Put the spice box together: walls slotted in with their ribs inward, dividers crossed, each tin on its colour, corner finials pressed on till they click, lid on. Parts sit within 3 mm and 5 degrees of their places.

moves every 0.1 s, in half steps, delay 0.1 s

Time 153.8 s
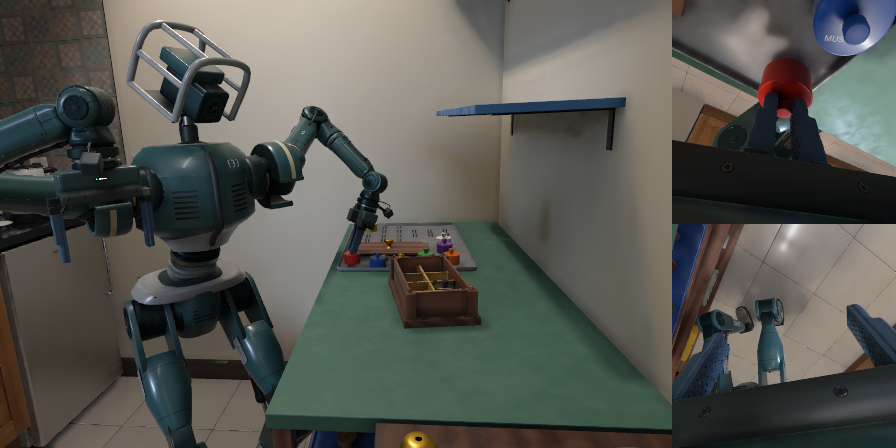C512 R411547422500600501420500440110e341517424 L509595585464593490527500404013e482500629

L537450453500496500500
L557458429500496500500
L570462415501496502500
L571464413498494501500
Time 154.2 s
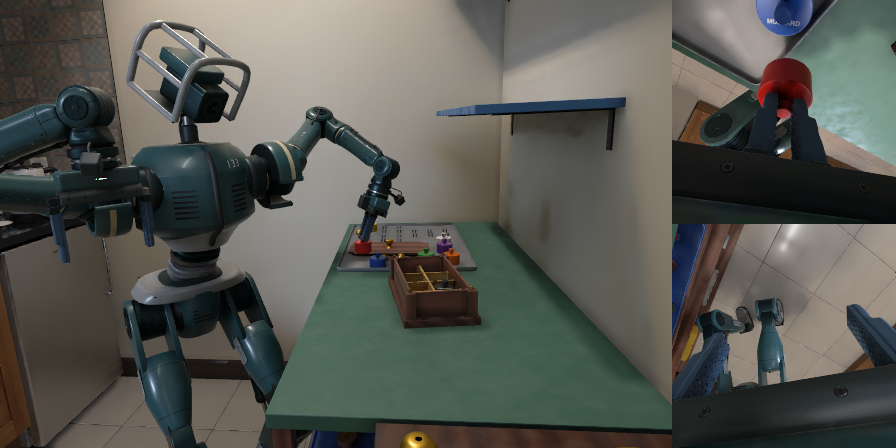C512 R411547422500600501420500440110e341517424 L520584571464593490529501404013e493503626

L572464410498494501500
L572468410500494500500
L574482408500494500500
L574496408497494499500
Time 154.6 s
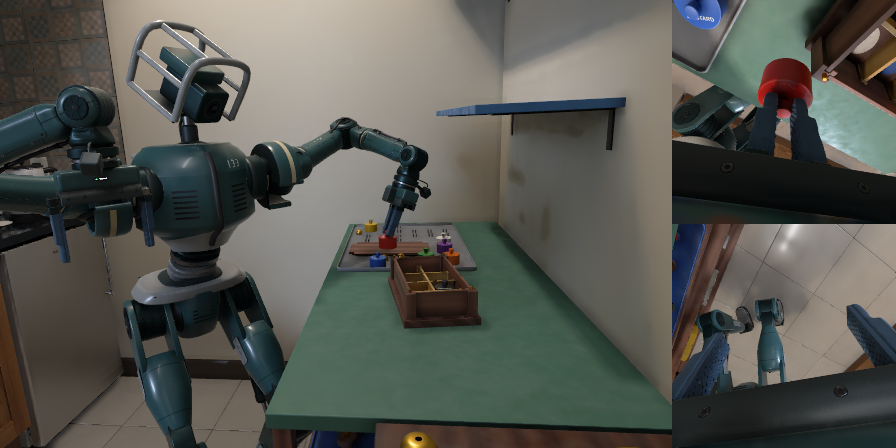C512 R411547421500600501420500440110e341517424 L537578551464593488533501406013e513515618

L575502407497494499500
L575506407500492500500
L570508411
L563508421499496498500
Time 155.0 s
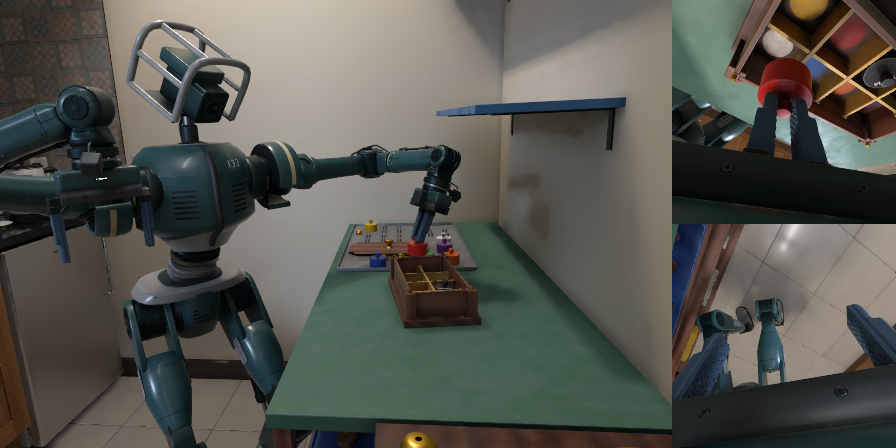C512 R411547422500600500420500440110e341517424 L553578531464592486538501407013e530541599

L546504441501496497500
L528502464
L514500483
hold
